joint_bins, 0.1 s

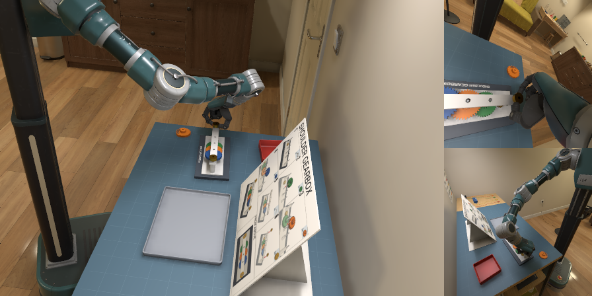R joints 46 30 -55 62 89 -92 -109, 503 -145 62, 0 0 -100, -64 77 0, 9, tips 19 30 106, 19 63 108, 7 45 62, -10 42 56, -22 41 51. Torso joints 826. Base. Camera 85 -1274 801, 30 77 -57, 94 -32 7

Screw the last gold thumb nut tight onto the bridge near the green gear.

116 138 136 145 126 151 164 0 128 128 128 128 128 128 128 128 128 128 128 128 128 128 128 128 128 128 128
